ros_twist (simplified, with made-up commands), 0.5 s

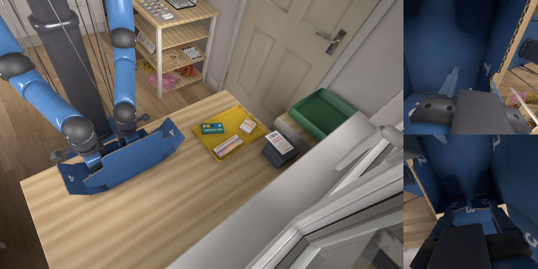R 480 -117 84, -2 0 -100, 100 -1 -2, 80. L 417 36 16, -6 0 -100, -100 0 6, 52. Base. Camera 953 -127 834, -41 45 -79, 60 79 14

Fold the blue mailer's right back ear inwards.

right_twist: {linear: {x: 0.000, y: 0.001, z: -0.004}, angular: {x: -0.01, y: -0.08, z: 0.00}}
right_gripper: {position: 0.081}
left_twist: {linear: {x: 0.000, y: 0.000, z: 0.000}, angular: {x: 0.00, y: 0.00, z: 0.00}}
left_gripper: {position: 0.052}
cmd_vel: {linear: {x: 0.000, y: 0.000}, angular: {z: 0.000}}
